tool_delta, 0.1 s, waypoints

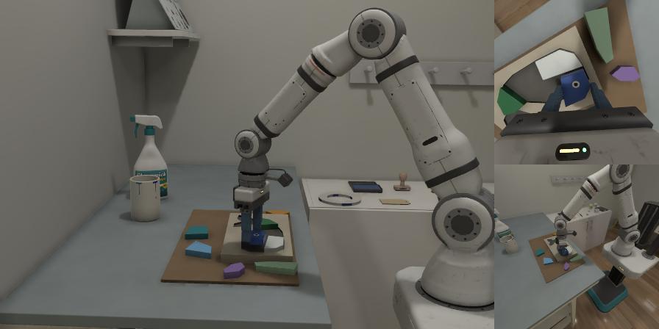R 18 438 1212, 0 100 0, -40 0 -92, 54. Base. Camera 509, 0 22 98, 100 -1 0

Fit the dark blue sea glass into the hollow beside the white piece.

R500500504500500501496 B499500500
